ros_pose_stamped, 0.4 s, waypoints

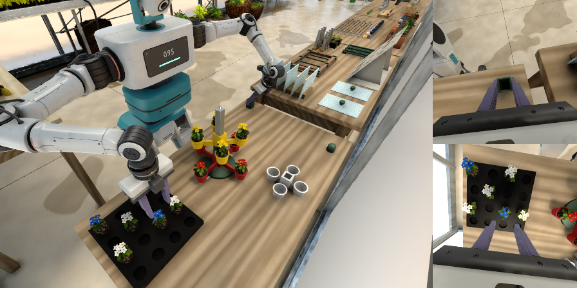R 440 -349 169, 0 0 -100, 1 100 0, 53. L 235 481 40, -50 1 -87, 3 100 0, 35. Base. Camera 787 -501 749, -46 56 -69, 77 64 0
right_pose: {position: {x: 0.4395, y: -0.3489, z: 0.1686}, orientation: {x: 0.004, y: 1.000, z: 0.002, w: 0.001}}
right_gripper: {position: 0.0528}
left_pose: {position: {x: 0.2348, y: 0.4805, z: 0.0404}, orientation: {x: -0.013, y: -0.966, z: -0.002, w: 0.259}}
left_gripper: {position: 0.0351}
base: {forward: 0.0000, left: 0.0000, turn_left: 0.000}

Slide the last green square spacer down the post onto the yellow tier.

left_pose: {position: {x: 0.2356, y: 0.4795, z: 0.0534}, orientation: {x: -0.009, y: -0.966, z: -0.001, w: 0.259}}
left_gripper: {position: 0.0002}
base: {forward: -0.0002, left: 0.0000, turn_left: 0.000}
